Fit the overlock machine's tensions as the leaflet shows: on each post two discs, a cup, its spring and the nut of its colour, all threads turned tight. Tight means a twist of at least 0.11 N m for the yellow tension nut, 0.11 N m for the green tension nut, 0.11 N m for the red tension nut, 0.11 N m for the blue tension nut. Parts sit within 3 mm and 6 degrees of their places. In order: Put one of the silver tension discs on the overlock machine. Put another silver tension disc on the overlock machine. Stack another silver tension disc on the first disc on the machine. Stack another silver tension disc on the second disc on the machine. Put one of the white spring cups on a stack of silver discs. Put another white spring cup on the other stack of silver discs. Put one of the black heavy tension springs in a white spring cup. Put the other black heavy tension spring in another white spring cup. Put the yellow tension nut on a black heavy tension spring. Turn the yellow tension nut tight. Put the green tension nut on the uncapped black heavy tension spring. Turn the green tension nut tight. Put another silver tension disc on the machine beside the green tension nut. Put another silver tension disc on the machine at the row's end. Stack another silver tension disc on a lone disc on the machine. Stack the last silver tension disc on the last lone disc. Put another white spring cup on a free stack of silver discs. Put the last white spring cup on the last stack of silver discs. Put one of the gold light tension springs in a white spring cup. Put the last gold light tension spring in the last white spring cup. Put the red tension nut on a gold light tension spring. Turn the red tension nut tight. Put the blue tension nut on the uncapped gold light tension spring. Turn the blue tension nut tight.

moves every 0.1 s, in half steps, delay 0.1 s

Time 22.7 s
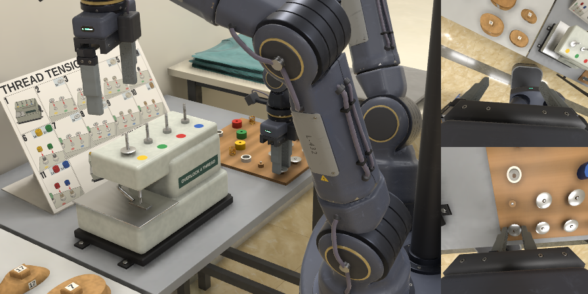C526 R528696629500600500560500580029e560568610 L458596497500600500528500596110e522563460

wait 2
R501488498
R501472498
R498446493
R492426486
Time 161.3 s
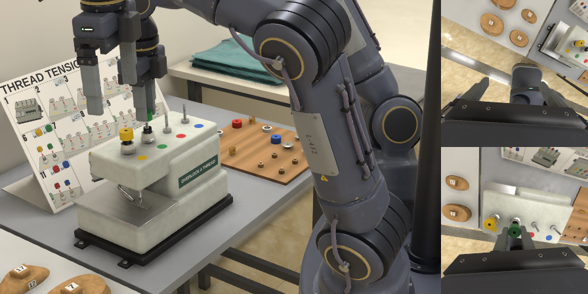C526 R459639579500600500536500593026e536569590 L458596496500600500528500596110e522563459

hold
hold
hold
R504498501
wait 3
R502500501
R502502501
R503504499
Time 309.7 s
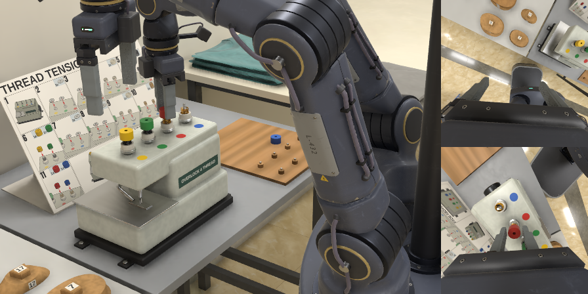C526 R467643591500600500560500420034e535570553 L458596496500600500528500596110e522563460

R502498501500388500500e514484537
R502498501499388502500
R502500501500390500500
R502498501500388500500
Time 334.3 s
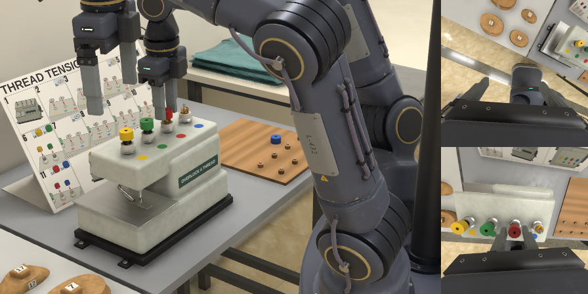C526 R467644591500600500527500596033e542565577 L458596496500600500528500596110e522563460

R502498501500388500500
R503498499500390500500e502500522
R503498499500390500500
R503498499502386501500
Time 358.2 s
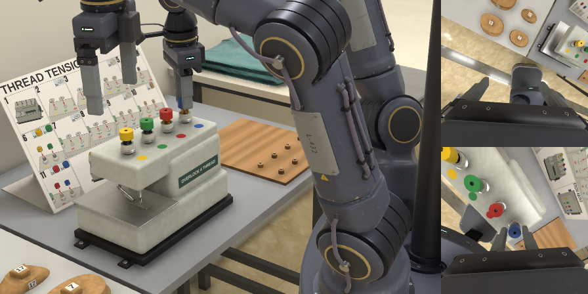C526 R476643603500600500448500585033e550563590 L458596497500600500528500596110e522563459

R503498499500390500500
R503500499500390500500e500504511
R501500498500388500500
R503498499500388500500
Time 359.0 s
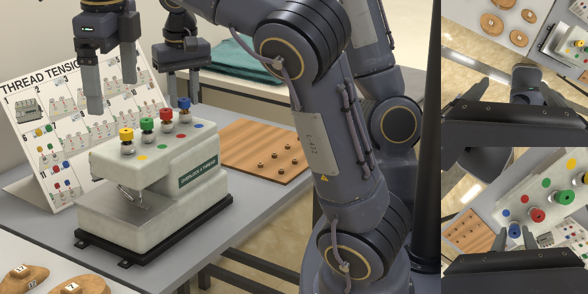C526 R476643603501600500415500448033e552565597 L458596497500600500528500596110e522563460

hold
R503500499500500500485
hold
hold
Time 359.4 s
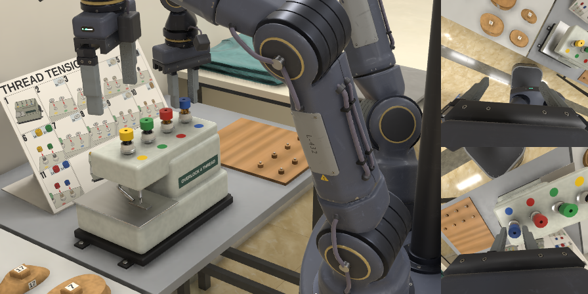C526 R476643603500600500419500442033e552565597 L458596497500600500528500596110e522563460

hold
hold
hold
R502498501500504500500
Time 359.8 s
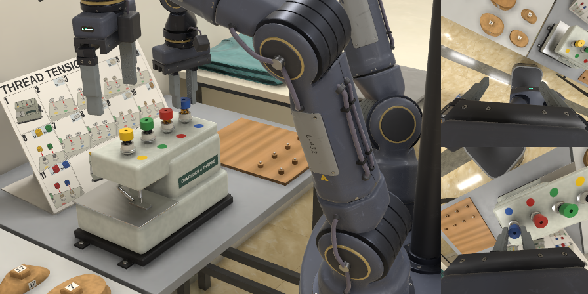C526 R476643603500600500418500442026e552565597 L458596497500600500528500596110e522563460

R502498501500538500500
R502498501500580500490
R502498501500604500500
R502498501500612500500e493494478
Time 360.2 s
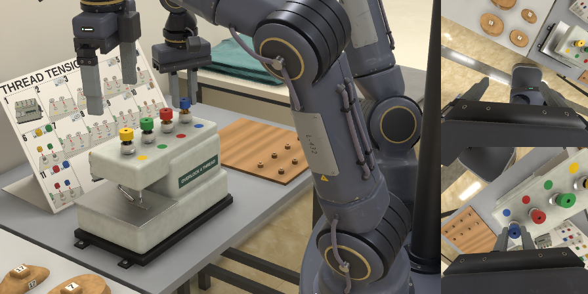C526 R476643603500600500403500476026e551564595 L458596496500600500528500596110e522563460

R502498501500616500500
R502498501500612500500
R502498501500614500500
R503498499500614500500
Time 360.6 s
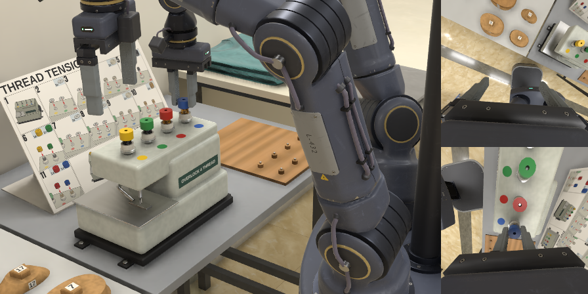C526 R476643603500600500417500555026e550563591 L458596496500600500528500596110e522563459

R503498499500612500500
R503498499499612502500e495498475
R503498499499614502500
R503498499500616500500
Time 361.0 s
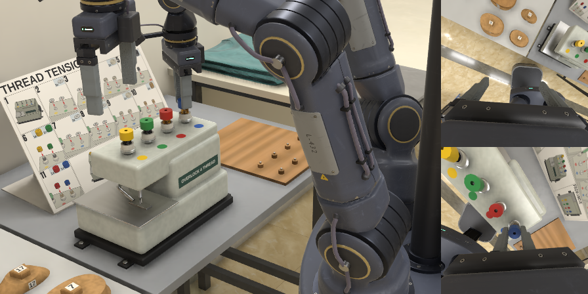C526 R476643603500600500493500600026e550563586 L458596497500600500528500596110e522563459

R503498499498614499500
R503498499498612499500
R503498499500614500500
R503498499500612500500e490500464
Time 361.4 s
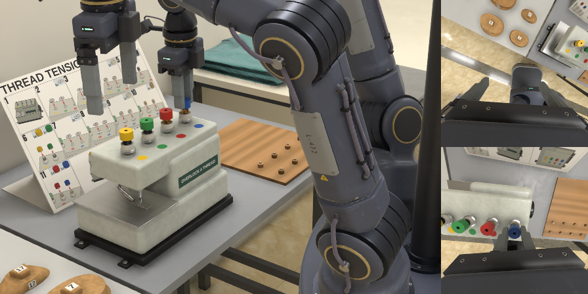C526 R476643603500600500561500579026e548562582 L458596497500600500528500596110e522563460

R503498499500612500500
R503500497500614500500
R503500497499614502500
R503500497499612502500
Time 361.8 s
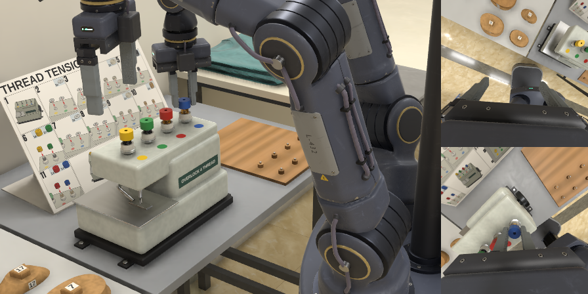C526 R476643603500600500600500510026e546563574 L458596497500600500528500596110e522563460

R503500499498614499500e479508454
R503500499498612499500
R501500498500612500500
R501500498500614500500
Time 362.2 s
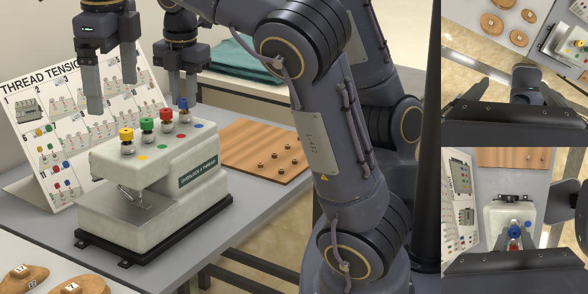C526 R476643603500600500568500426026e542565565 L458596497500600500528500596110e522563459

R501500498500614500500
R501500498500614500500
R501500498500614500500
R503500499500612500500
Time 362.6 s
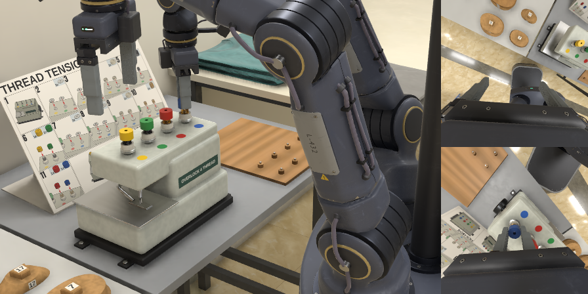C526 R476643603500600500492500400025e536569555 L458596497500600500528500596110e522563459

R503500499500576500500e476524466
R502500501500532500500
hold
hold
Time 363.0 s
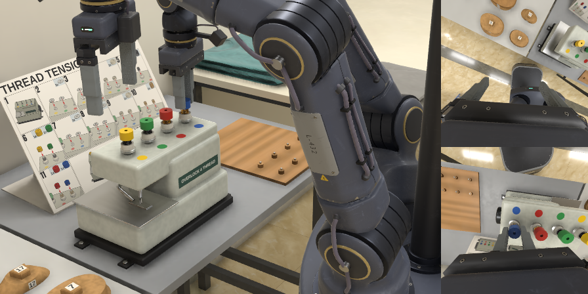C526 R476643603500600500458500409025e533572551 L458596496500600500528500596110e522563459

R502500501500498500510
R500500500500498500508
hold
hold
R504498501
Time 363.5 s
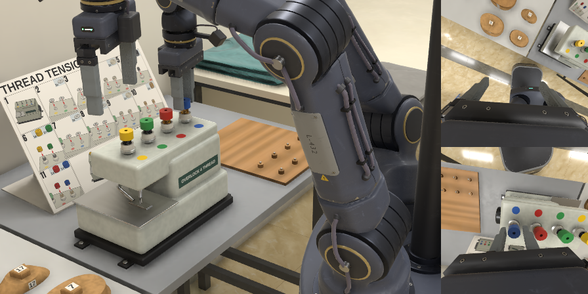C526 R475643602500600500459500409033e533572551 L458596496500600500528500596110e522563460

R504498501500488500500
R504498500500472500500
R502498501500440500500
R502498501500410500500
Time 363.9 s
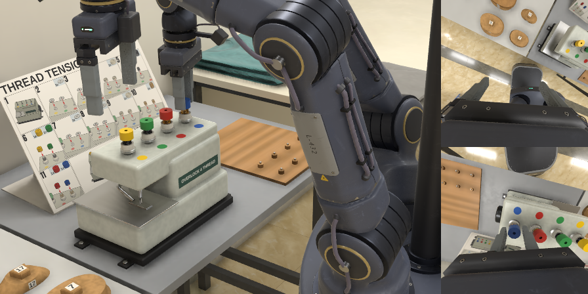C526 R476643602501600500481500402033e535570553 L458596496500600500528500596110e522563459

R502500501499396502500
R503500499499390502500
R502498501500388500500
R502498501500388500500
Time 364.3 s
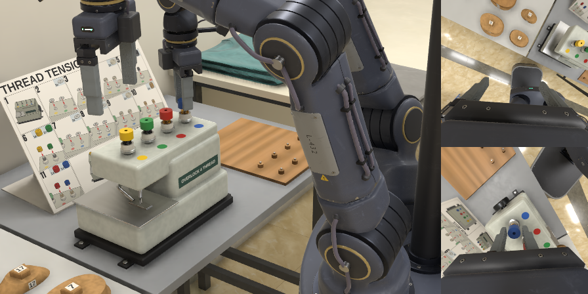C526 R476643602500600500554500416033e541565563 L458596496500600500528500596110e522563459

R502498501500388500500
R503498499500390500500
R503498499500388500500e514492537
R502498501500390500500
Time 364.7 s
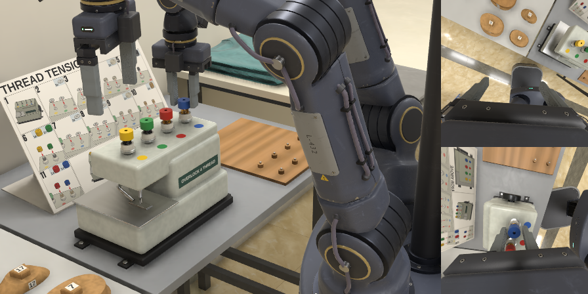C526 R476643602500600500598500481033e545563572 L458596497500600500528500596110e522563459

R502498501500390500500
R502498501500392500500
R503498499500390500500
R503500499500390500500
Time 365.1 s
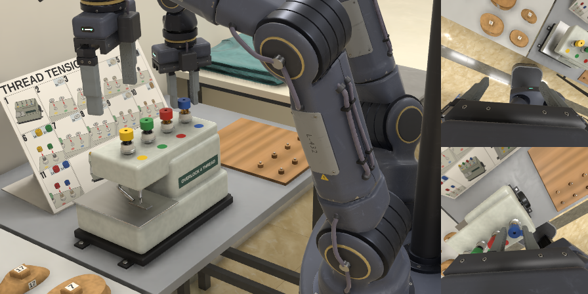C526 R476643603500600500581500558033e548562580 L458596496500600500528500596110e522563459

R502500501500390500500
R502498501500390500500e505502521
R503498499500392500500
R503498499500388500500
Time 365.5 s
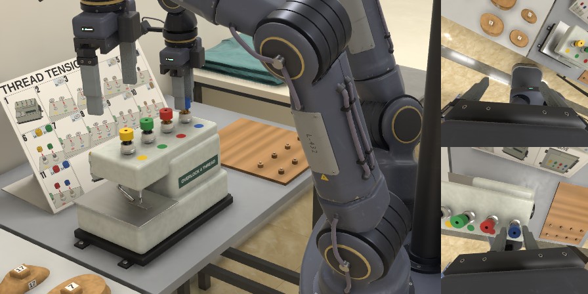C526 R476643602500600500515500599033e549562585 L458596496500600500528500596110e522563459

R502498501500390500500
R500498500500390500500
R501500498500388500500
R503500499500390500500
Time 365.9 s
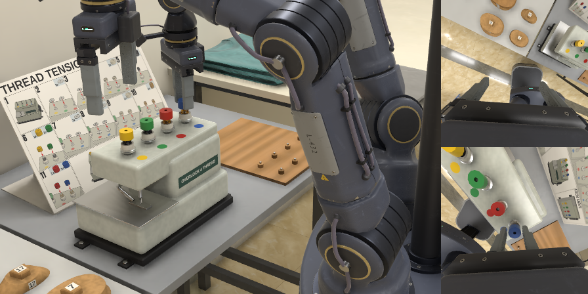C526 R476643602501600500432501573033e550563590 L458596497500600500528500596110e522563459

R502498501499388502500
R502498501499390502500e504502512
R503498499502390501500
R503500499502390501500
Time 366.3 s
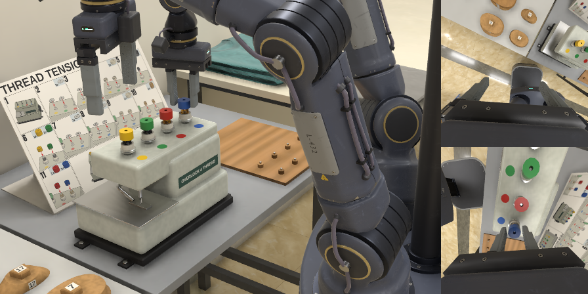C526 R476643602500600500401500513033e551564594 L458596497500600500528500596110e522563459

R502500501500388500500
R502498501500392500500
R503498499500426500500
R503498499500468500500
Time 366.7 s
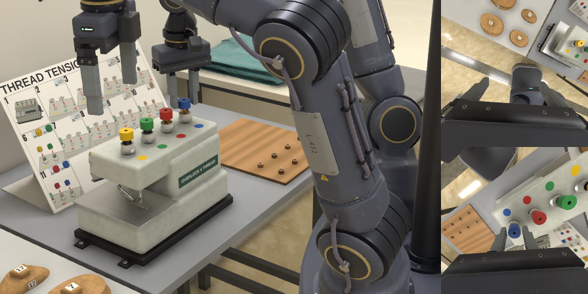C526 R476643602500600500418500443033e552564597 L458596497500600500528500596110e522563459

hold
R502498501500500500484
hold
hold
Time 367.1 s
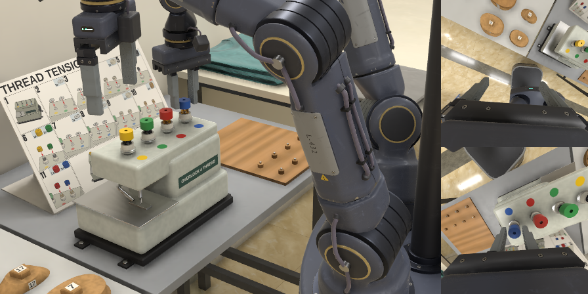C526 R476643603500600500418500442026e552565597 L458596497500600500528500596110e522563459

hold
R502500501502504501500
R502500501500536500500
R502500501499580502500
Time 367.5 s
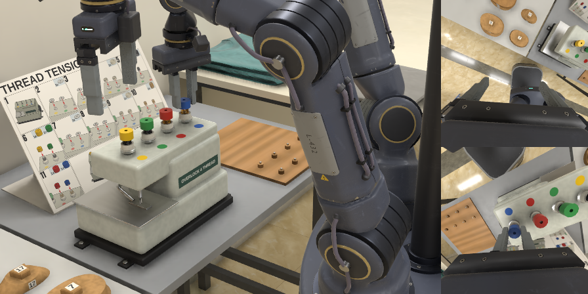C526 R476643603500600500410500457026e551564597 L458596496500600500528500596110e522563459

R502500501500606500500
R502500501500614500500e495496479
R502500501500612500500
R503500499500614500500
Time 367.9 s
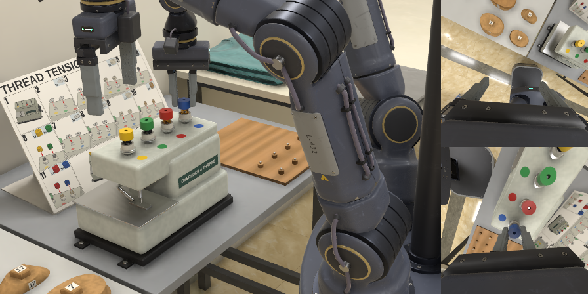C526 R476643603500600500404500527026e551564593 L458596496500600500528500596110e522563460

R503500499500614500500
R503500499500616500500
R503500499500616500500
R503500499500614500500e493496474
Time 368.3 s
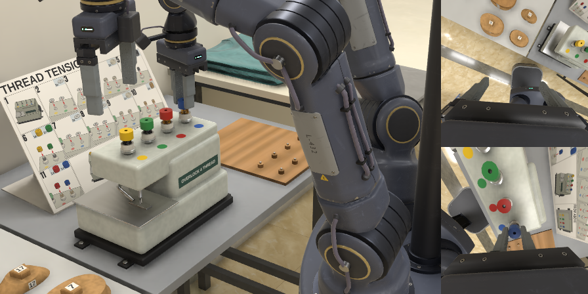C526 R476643603500600500454500589026e550563590 L458596497500600500528500596110e522563460

R503500499500614500500
R503500499500614500500
R503500499500614500500
R503500499499612502500
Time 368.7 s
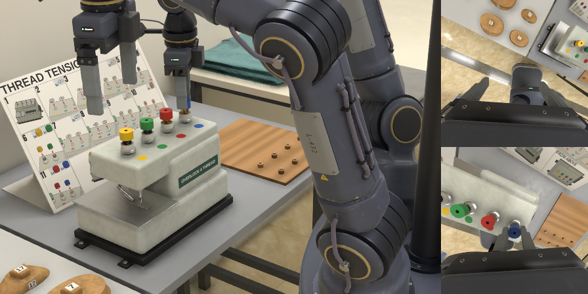C526 R476643603500600500534500594026e549562585 L458596497500600500528500596110e522563459

R503500499499614502500e491500467
R503500499498614499500
R503500499498612499500
R503500499500614500500
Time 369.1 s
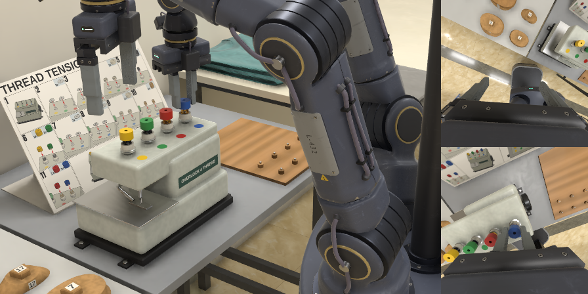C526 R476643603500600500596500529026e547562578 L458596497500600500528500596110e522563460

R503500499500612500500
R503500499500614500500
R503500499500612500500e481508453
R503500499500614500500
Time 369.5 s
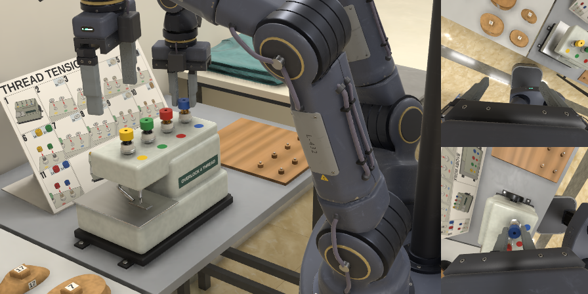C526 R476643603500600500586500450026e544563570 L458596497500600500528500596110e522563460

R503500499500614500500
R503500499500612500500
R503500499500614500500
R503500499500612500500
